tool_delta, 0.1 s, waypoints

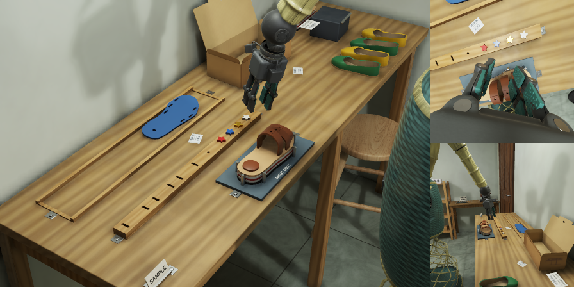R 117 926 1504, -18 98 9, 90 13 41, 40. Base. Camera 1080, 0 58 82, 100 0 0

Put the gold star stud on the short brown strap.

R532500507502503530500 B500500500
